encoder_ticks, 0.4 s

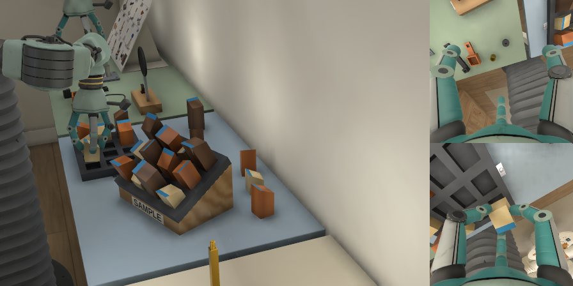R joints 86 66 -100 128 -130 109 8, 329 -336 77, -17 -11 -98, -93 -32 19, 37, tips 0 -28 146, 22 13 145, -24 14 146. L joints 105 19 -92 103 -111 109 -41, 446 34 240, 0 0 -100, 0 -100 0, 142, tips 0 82 147, 71 -41 147, -71 -41 147. Torso joints 339. Base. Camera 5 -1627 681, 42 80 -43, 87 -48 -5
3022,2800,907,3508,566,3293,2138,37,0,-28,146,22,13,145,-24,14,146,3242,2267,1000,3225,789,3286,1581,142,0,82,147,71,-41,147,-71,-41,147,339,0,0,2048

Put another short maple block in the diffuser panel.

3009,2799,904,3505,559,3281,2145,23,0,-22,145,18,11,144,-18,9,145,3242,2267,1001,3225,789,3287,1582,142,0,82,147,71,-41,147,-71,-41,147,339,0,0,2048
